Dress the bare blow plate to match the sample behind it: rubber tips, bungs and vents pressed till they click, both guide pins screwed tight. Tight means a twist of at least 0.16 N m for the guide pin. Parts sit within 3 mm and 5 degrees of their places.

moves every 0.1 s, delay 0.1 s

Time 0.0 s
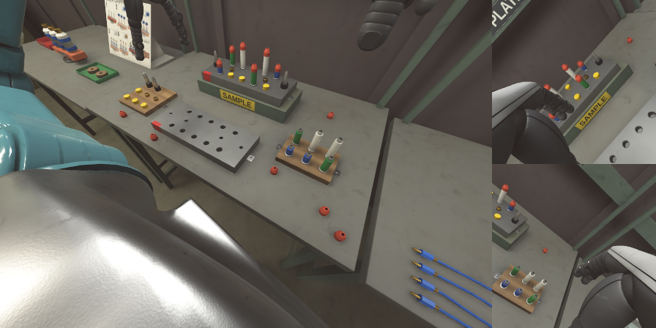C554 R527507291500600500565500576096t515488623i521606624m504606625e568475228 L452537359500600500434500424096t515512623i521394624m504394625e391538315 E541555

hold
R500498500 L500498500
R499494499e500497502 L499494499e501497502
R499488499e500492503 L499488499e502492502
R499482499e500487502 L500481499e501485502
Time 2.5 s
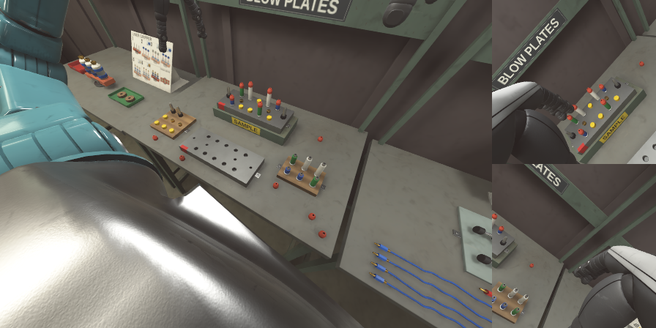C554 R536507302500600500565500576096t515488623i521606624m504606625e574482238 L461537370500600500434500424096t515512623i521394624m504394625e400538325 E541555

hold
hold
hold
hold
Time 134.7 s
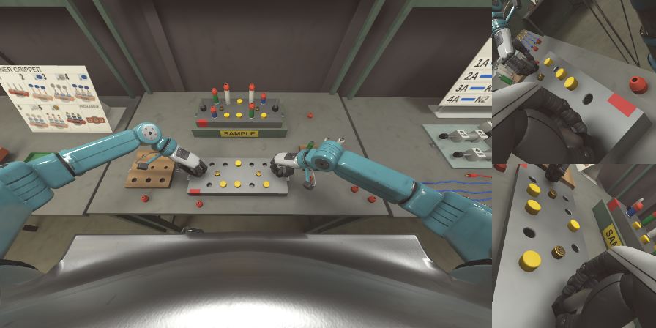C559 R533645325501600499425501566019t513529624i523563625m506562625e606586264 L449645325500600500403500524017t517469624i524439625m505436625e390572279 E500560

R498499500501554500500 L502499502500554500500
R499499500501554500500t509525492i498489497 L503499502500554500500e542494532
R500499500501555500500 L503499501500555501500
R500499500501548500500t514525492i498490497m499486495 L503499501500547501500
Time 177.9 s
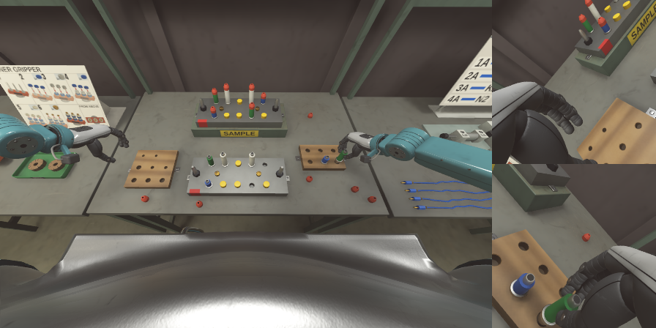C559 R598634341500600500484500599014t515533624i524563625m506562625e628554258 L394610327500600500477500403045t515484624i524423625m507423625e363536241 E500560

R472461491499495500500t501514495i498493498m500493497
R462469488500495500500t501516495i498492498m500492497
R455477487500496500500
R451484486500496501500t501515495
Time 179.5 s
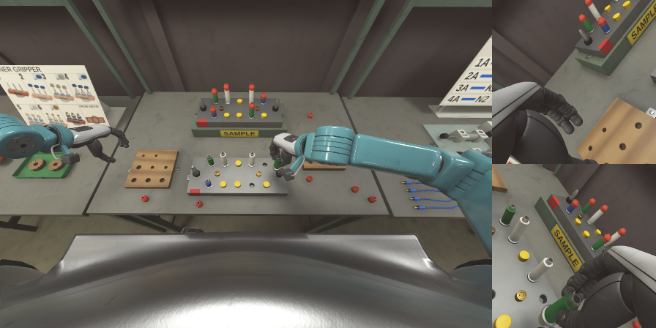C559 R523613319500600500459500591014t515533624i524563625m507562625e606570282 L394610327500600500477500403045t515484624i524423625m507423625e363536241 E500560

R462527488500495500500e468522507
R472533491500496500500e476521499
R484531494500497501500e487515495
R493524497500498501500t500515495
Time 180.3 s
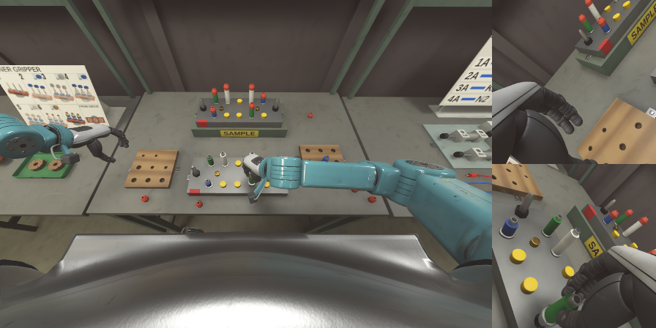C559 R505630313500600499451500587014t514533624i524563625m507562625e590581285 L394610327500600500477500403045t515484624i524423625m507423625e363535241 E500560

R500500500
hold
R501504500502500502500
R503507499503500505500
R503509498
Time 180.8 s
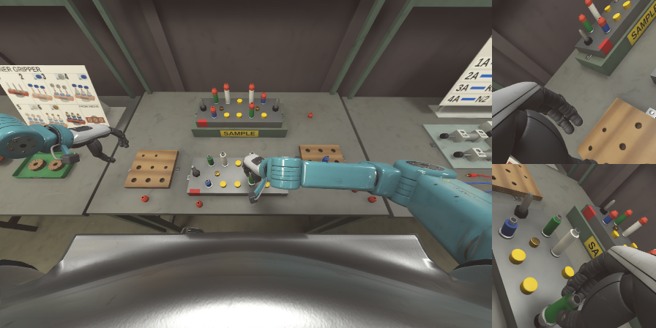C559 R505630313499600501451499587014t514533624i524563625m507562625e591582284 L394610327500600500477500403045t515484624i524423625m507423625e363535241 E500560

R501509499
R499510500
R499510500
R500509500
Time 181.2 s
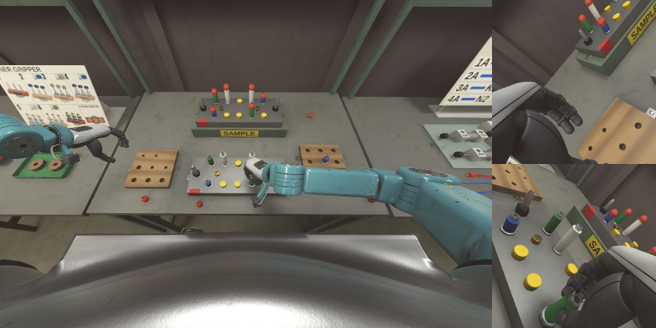C559 R505634313495600502451496587014t514533624i524563625m507562625e593583281 L394610327500600500477500403045t515484624i524423625m507423625e363535241 E500560

R500508500
hold
hold
hold
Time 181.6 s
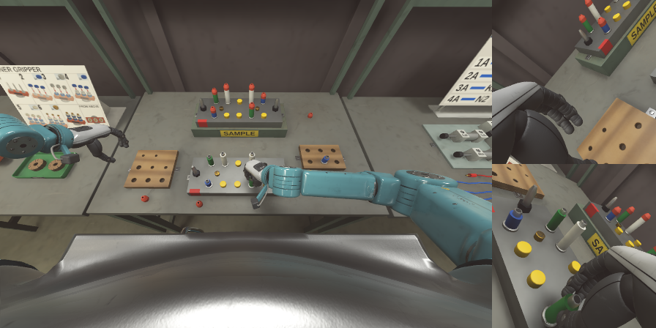C559 R505637313495600502451496587014t514533624i524562625m507561625e592584281 L394610327500600500477500403045t515484624i524423625m507423625e363535241 E500560

Rt500508498i500496499m500496499
R501501500t500501500i500500501m500499500
Rt500499500i500501500m500501500
R500500500t500499500i499502500m500502500
R500492500t500498499i500502499m500502499
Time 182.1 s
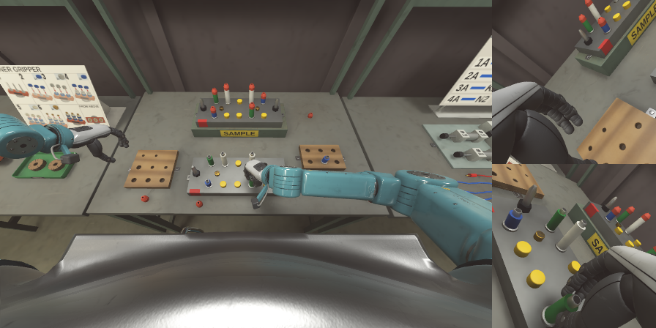C559 R505637313495600502451496587017t514531624i524564626m507563625e593584280 L394610327500600500477500403045t515484624i524423625m507423625e363535241 E500560

R502482500t500498500i500503500m500503500
R509472503500501500500t501491500i500508500m500508500e509486507
R519469507500503499500t501489500i500509500m500510500e516481506
R533478513500504499500e526479498
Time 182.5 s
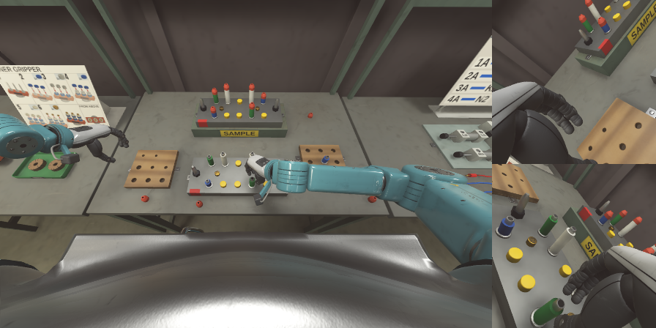C559 R508629314495600502452496588029t515525624i524570626m507569625e594582282 L394610327500600500477500403045t515484624i524423625m507423625e363536241 E500560

R544492517499505499500t500496500m500504500e533480489
R549501518499506499500e535480484
R550504519500507499500e532480482
R550506519500507499500
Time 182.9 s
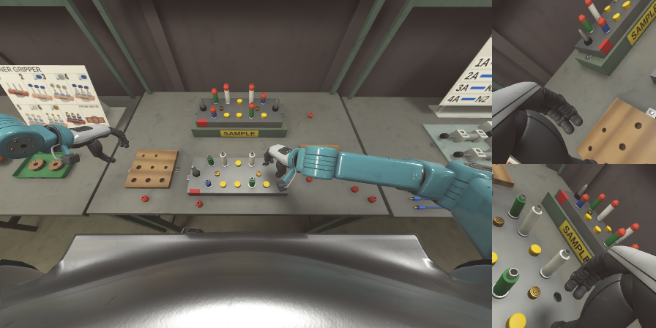C559 R526625320497600502459497591040t515519624i524574625m507574625e607573279 L394610327500600500477500403045t515484624i524423625m507423625e363536241 E500560

R550508519499506499500
R550509518499506500500
R550508519500506500500
R549509519500506499500
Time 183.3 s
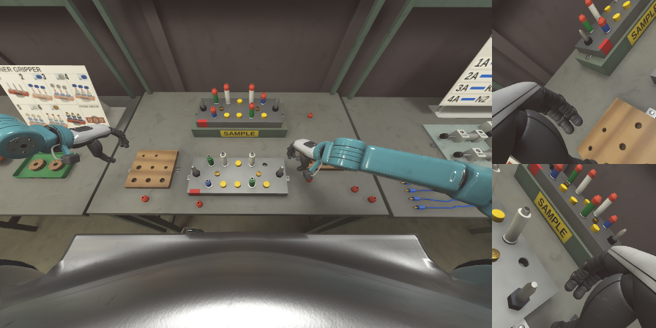C559 R547629328498600501468498595040t515519624i524574625m507574625e618566270 L394610327500600500477500403045t515484624i524423625m507423625e363536241 E500560

R549509519499506499500
R549509518499507499500
R549510518500507499500
R548511517500506499500e506490496
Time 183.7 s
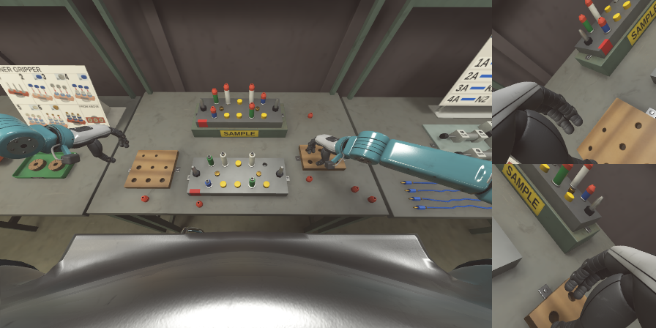C559 R568633336499600500477499597040t515519624i524574625m507574625e623560265 L394610327500600500477500403045t515484624i524423625m507423625e363536241 E500560

R543512516500505499500
R529515511500504499500
R513517505
R503512501
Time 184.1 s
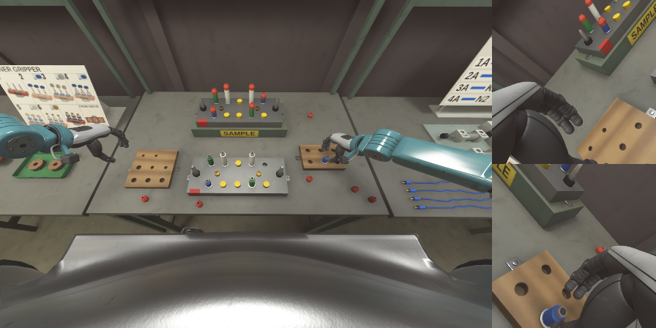C559 R583638341500600500483500599040t515519624i524574625m507575625e625558263 L394610327500600500477500403045t515484624i524423625m507423625e363535240 E500560

hold
hold
hold
R499506500t500506500i500495500m500495500
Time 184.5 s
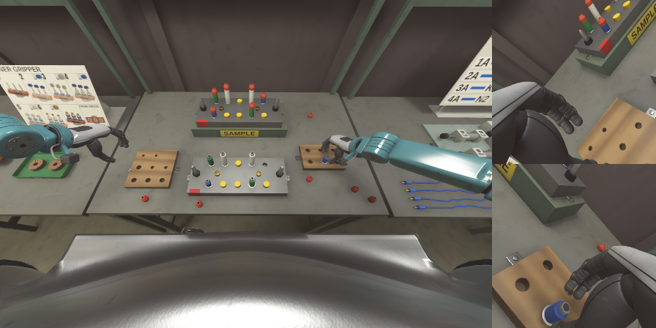C559 R584640342500600500483500599040t515519624i524574625m507575625e624559264 L394610327500600500477500403045t515484624i524423625m507423625e363535241 E500560

R499512500t500512500i500489500m500489500
R500513500t500512500i500488500m500488500
R500509500t500503500i500497500m500498500
R500505500t501505499i500497499m500498499
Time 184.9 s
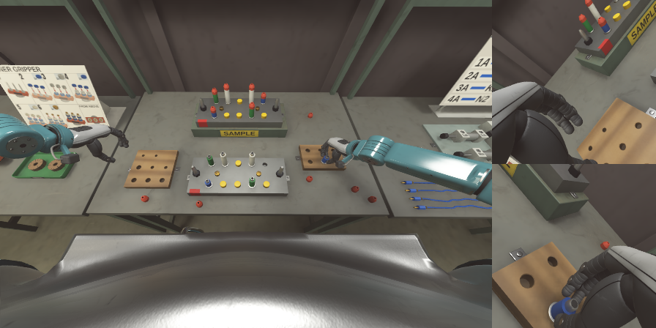C559 R584644342500600500483500599019t515530624i524564625m507564625e623561264 L394610327500600500477500403045t515484624i524423625m507423625e363535241 E500560

Rt501511497i499495498m499495498
Rt502517495i499492498m499491497
Ri499493498
Ri499493498
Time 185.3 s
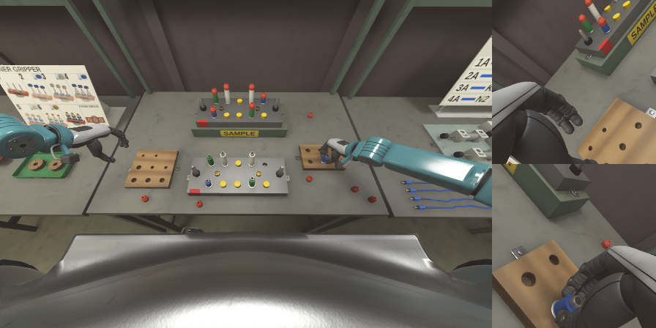C559 R584645342500600500483500599014t515533624i524562625m506563624e623562264 L394610327500600500477500403045t515484624i524423625m507423625e363535241 E500560

hold
R500497500
R500494500t501513496
R500486500
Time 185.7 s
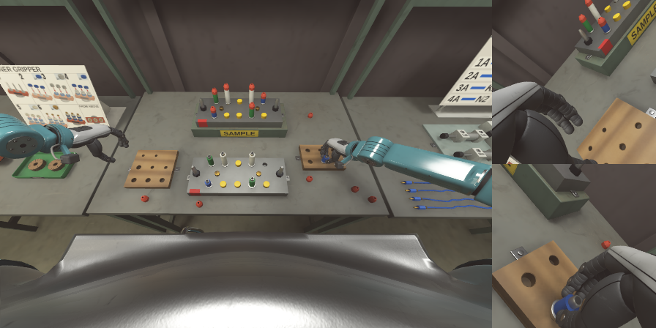C559 R583645341500600500483500599014t516533624i524562625m506563624e623562264 L394610327500600500477500403045t515484624i524423625m507423625e363535241 E500560

R496480500
R481478498499499500500
R464481497499497500500
R453485496500496500500
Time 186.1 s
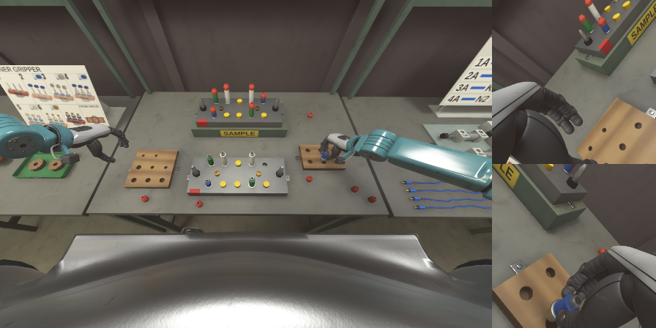C559 R578637341500600500482500598014t515533624i524562625m506563624e624559264 L394610327500600500477500403045t515484624i524423625m507423625e363535241 E500560

R450489496500496500500
R449491496500496501500e484510519
R449491496500496500500e482510521
R449492496500496500500e479512522
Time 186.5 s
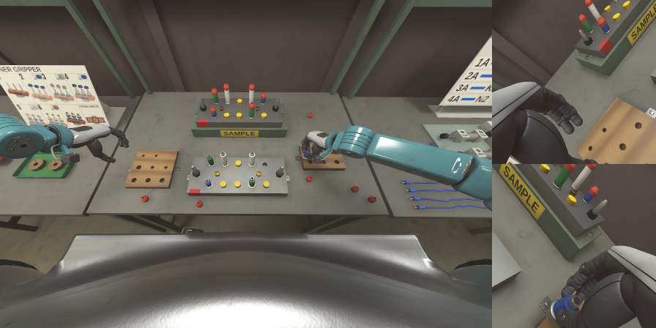C559 R557632340500600500477500597014t516533624i524562625m506562624e619563270 L394610327500600500477500403045t515484624i524423625m507423625e363536241 E500560

R449494495500496500500
R449495495500496500500t500513496
R449497496500496500500
R451502496500497500500
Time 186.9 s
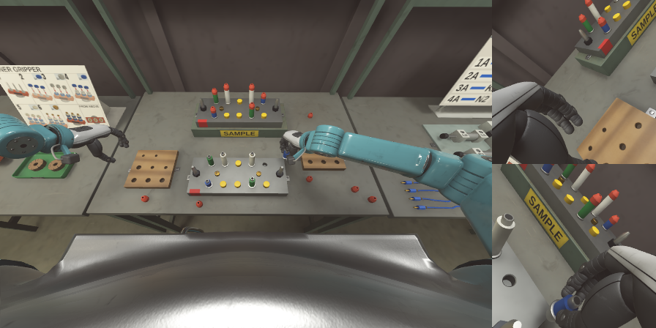C559 R536630338500600500471500596014t515533624i524562625m506562624e609569280 L394610327500600500477500403045t515484624i524423625m507423625e363536241 E500560

R456508496500497500500e469514517
R469513497500497500500e477510510
R483514499
R494510499500499501500
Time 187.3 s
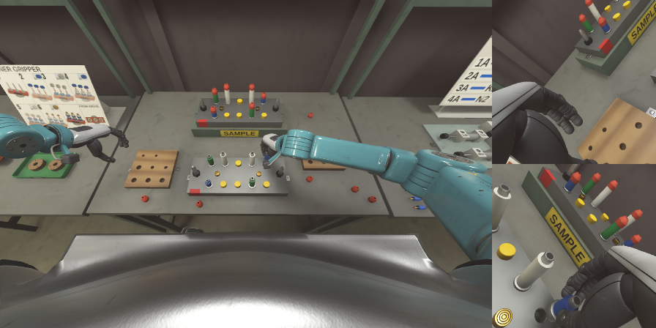C559 R520634336501600500467500594014t515533624i524562625m506562624e597575286 L394610327500600500477500403045t515484624i524423625m507423625e363536241 E500560

hold
hold
hold
R500503499500500501500
R501507499500500502500
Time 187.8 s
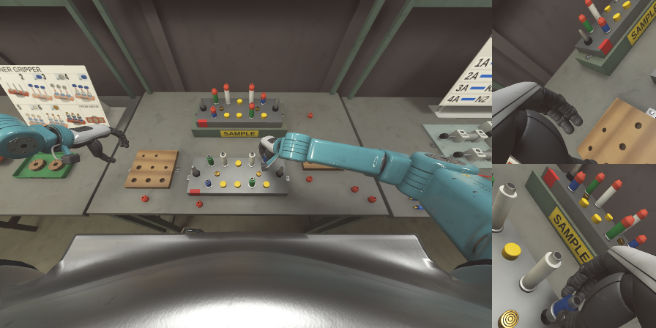C559 R519636336500600500467500594014t515533624i524562625m506562624e595576286 L394610327500600500477500403045t515484624i524423625m507423625e363536241 E500560

R501509499500500502500
R500509500
R500510500
R500511500
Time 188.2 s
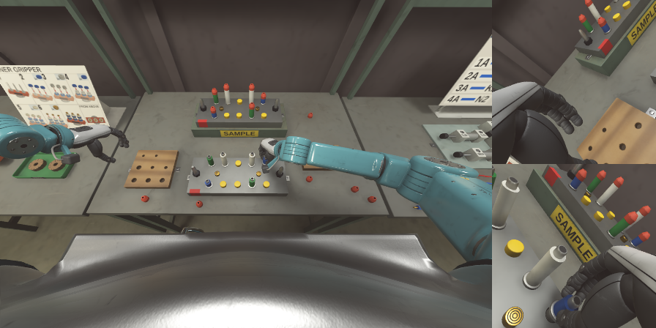C559 R519639336497600500467499594014t515533624i524562625m506562624e595578285 L394610327500600500477500403045t515484624i524423625m507423625e363536241 E500560

R500509500
R500507500
R500504500
hold
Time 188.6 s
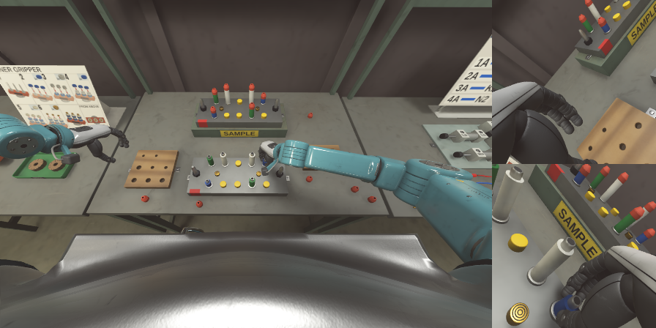C559 R519642336497600500467499594014t515533624i524562625m506562624e595579284 L394610327500600500477500403045t515484624i524423625m507423625e363536241 E500560

R500503500
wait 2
Rt500507498i499497499m500497499
R500502500t501500500i500499500m500499500
Rt500499500i500501500m500501500
R501500500t500499500i500502500m500502500
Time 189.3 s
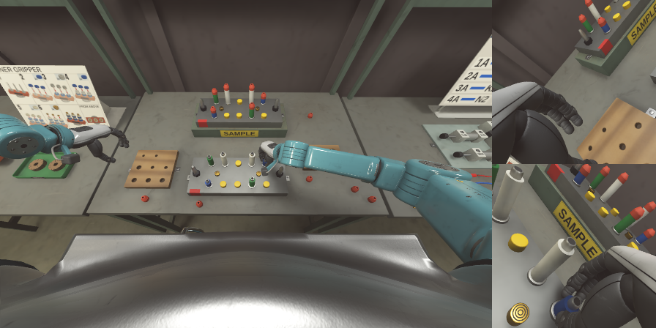C559 R519643336497600500467499594016t515531624i524562625m506562624e595580284 L394610327500600500477500403045t515484624i524423625m507423625e363536241 E500560

R501493499t500499500i500503500m500503500
R501482500t500498500i500503500m500503500
R501471500500496500500t500491500i500509500m500509500
R503463499500492500500t500486500i500513501m500512501e514478508
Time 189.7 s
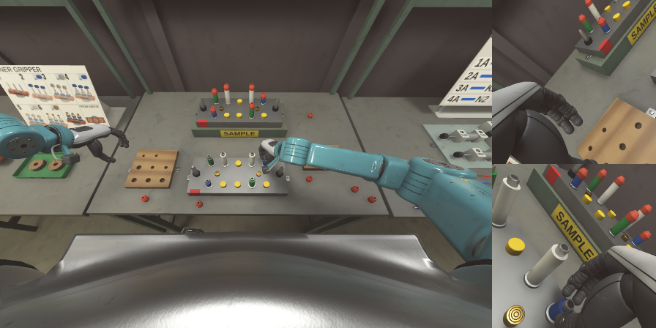C559 R519638336497600500466499594022t515529624i524565625m506566624e595578284 L394610327500600500477500403045t515484624i524423625m507423625e363536241 E500560

R512465496500488500500m501510501e523472504
R523472493500485499500e530471495
R533487491500483499500
R538502490500482500500m500501500
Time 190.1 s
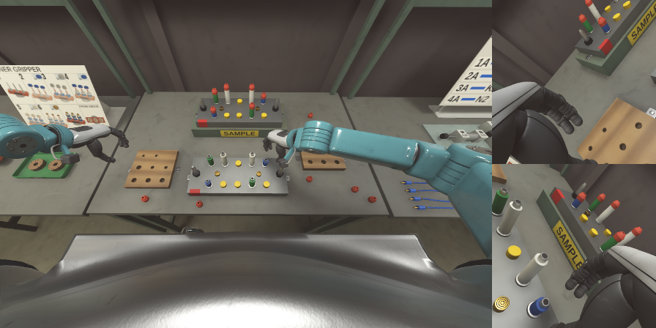C559 R526625334498600500449499586046t515516624i524577626m506577625e605568285 L394610327500600500477500403045t515484624i524423625m507423625e363536241 E500560

R539513489499482500500
R537518490499483499500
R536521490500483499500
R535522489500482500500
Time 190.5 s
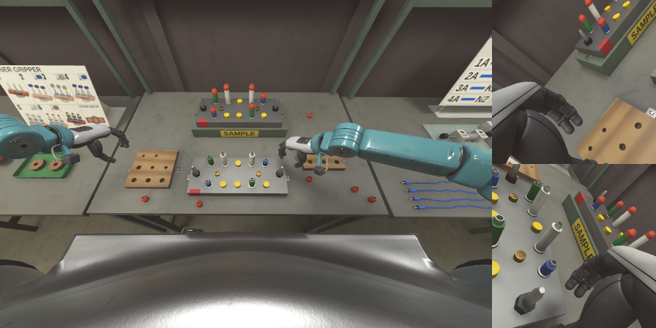C559 R542630329499600499429500570047t515516624i524577626m506578625e617560276 L394610327500600500477500403045t515484624i524423625m507423625e363536241 E500560

R536523490500482500500
R536523491500483499500
R534523491500484499500
R530521491500484499500
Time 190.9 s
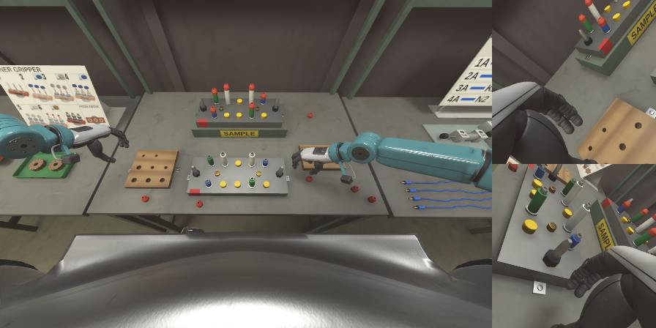C559 R557640325500600500414500550047t515516624i524577626m506578625e622556271 L394610327500600500477500403045t515484624i524423625m507423625e363536241 E500560

R522518493501487500500
R514513496501491500500
R506507498500495500500
hold
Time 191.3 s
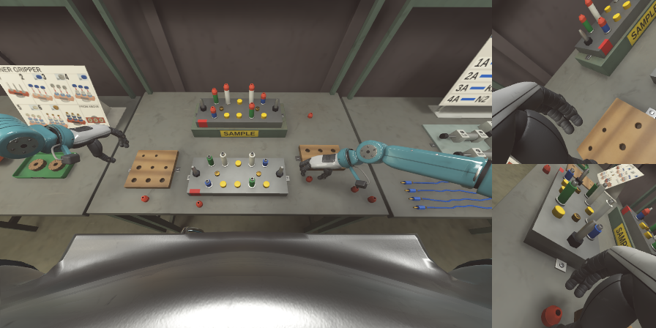C559 R565647323500600500407500536047t515516624i524577626m506578625e622558269 L394610327500600500477500403045t515484624i524423625m507423625e363536241 E500560

R500501500
hold
hold
R501507500t500506500i500494500m500495500
R501514500t500511500i500488500m500489500
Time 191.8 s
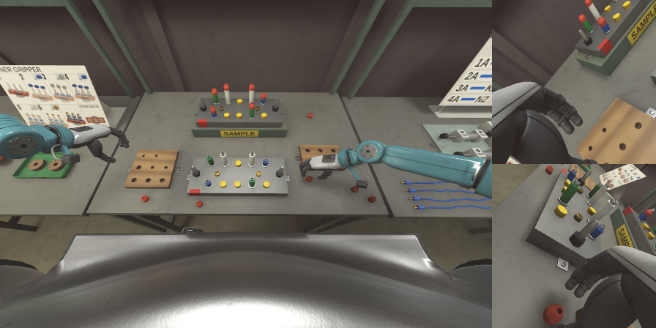C559 R565647323500600500406500535047t515516624i524577626m506578625e622558269 L394610327500600500477500403045t515484624i524423625m507423625e363536241 E500560

R500516499t500512500i500487500m500488500
R500514500t500510500m500488500
R500509500t500508500i500493499m500495500
R500506500t500502500i500496500m500496500
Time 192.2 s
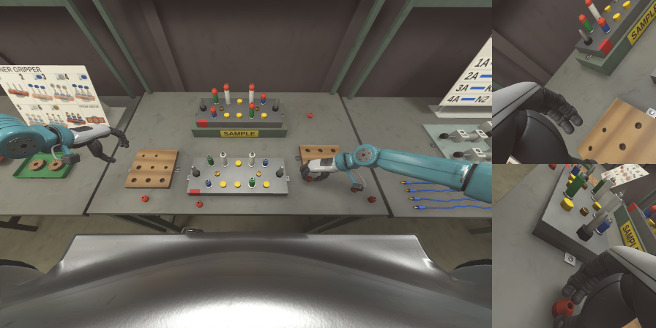C559 R566653323500600500406500535022t515528624i524564626m506565625e620562269 L394610327500600500477500403045t515484624i524423625m507423625e363536241 E500560

Rt501502499i500498499m500498499
Rt501510497i499495498m500494498
Rt502514496i498493498m500493497
hold
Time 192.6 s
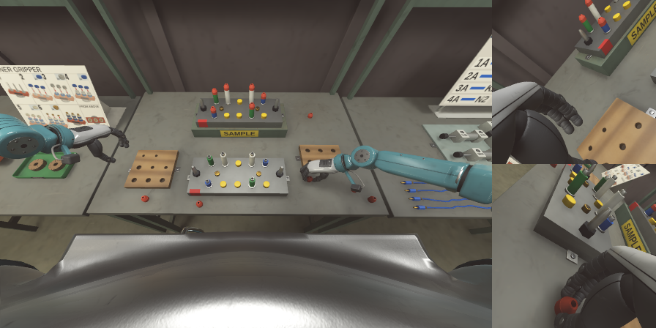C559 R566654323500600500406500535017t515530624i524562625m506562625e620563269 L394610327500600500477500403045t515484624i524423625m507423625e363536241 E500560

Rt501514496i499492498m499493497
hold
hold
R500500500
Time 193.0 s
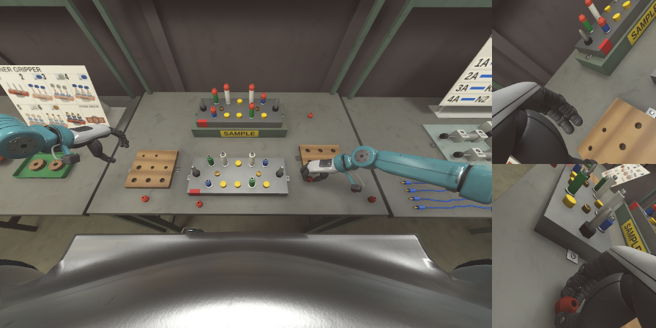C559 R566654323500600500406500535016t515530624i524561625m506561625e620563269 L394610327500600500477500403045t515484624i524423625m507423625e363536241 E500560

R500498500
R500494500
R499485500500503500500
R497476501500507500500e509480499
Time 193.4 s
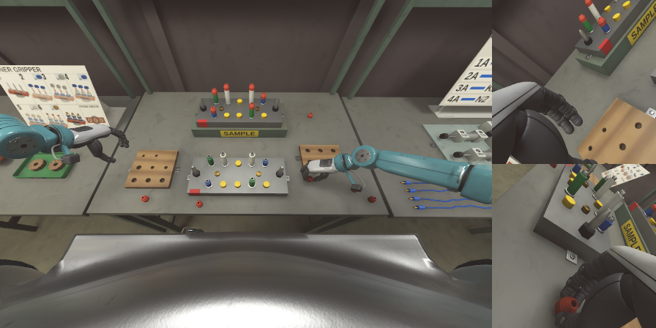C559 R566653323500600500406500535016t515530624i524561625m506561625e620562269 L394610327500600500477500403045t515484624i524423625m507423625e363536241 E500560

R492464503500511500500
R485455504500514500500t502515495
R474456507500516500500t502517494i498491497m500492497
R464462509499517500500t502519494i498490497m500491497
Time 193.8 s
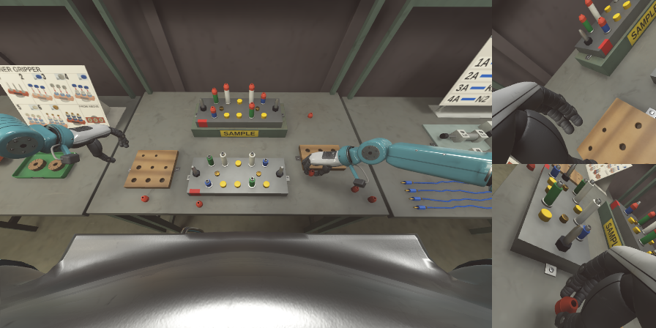C559 R562639324501600500412500548015t515531624i524561625m506561625e624553268 L394610327500600500477500403045t515484624i524423625m507423625e363535241 E500560

R455473513499517500500t502520493i498489496m500490496
R450482515500517501500
R448491516500517501500
R448497516500517500500
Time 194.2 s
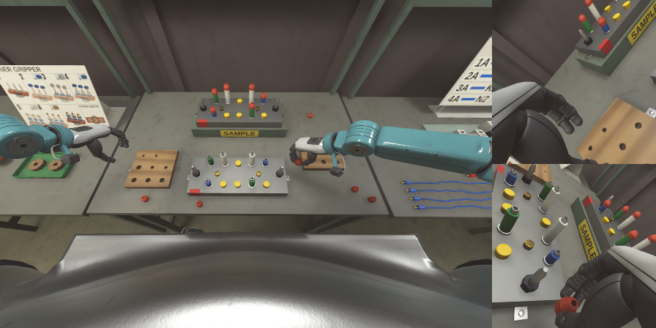C559 R545627328501600500426501568015t515531624i525560625m506561625e620554275 L394610327500600500477500403045t515484624i524423625m507423625e363535241 E500560

R449504515501516500500
R453510513501515500500
R467516509500512501500
R483518505500509501500
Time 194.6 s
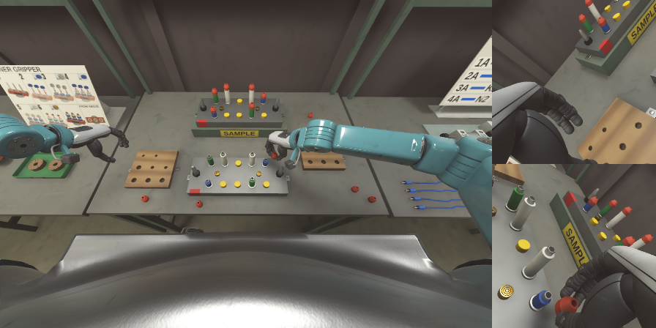C559 R524628335501600500444500583015t515531624i525560625m506561625e604565287 L394610327500600500477500403045t515484624i524423625m507423625e363535241 E500560

R494513502501505500500
Rt502517495i498491497m500492497
Rt502513496i498493498m500493497
hold
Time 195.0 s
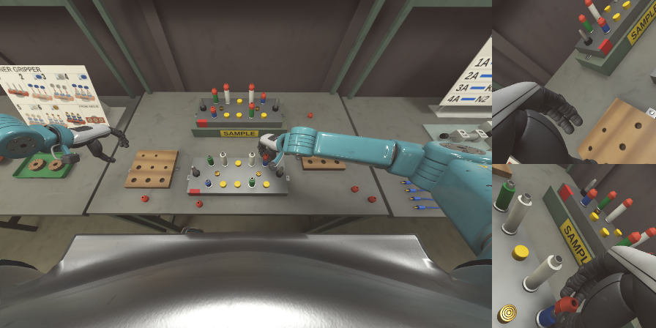C559 R519633336500600500451500587015t515531624i525560625m506561625e598570289 L394610327500600500477500403045t515484624i524423625m507423625e363535241 E500560

Rt502514496
R501502500t502519494i498490496m499491496
R501505500499500502500t502521493i498489496m499490496
R501508500
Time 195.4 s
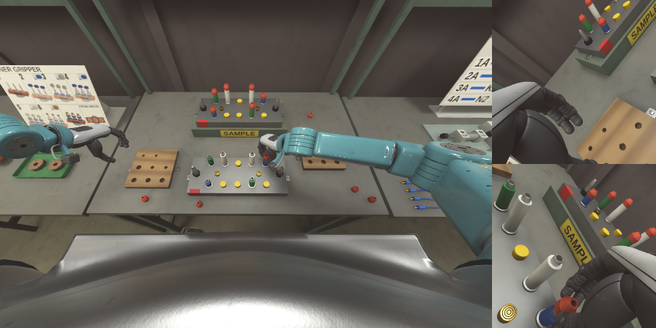C559 R519633336500600500451500587015t515531624i524561625m506561625e598570288 L394610327500600500477500403045t515484624i524423625m507423625e363535241 E500560

R501508500
R500508500e498500501
R500509500t503522492i497488496m500489495
R500511500t503525490i497487495m500488494
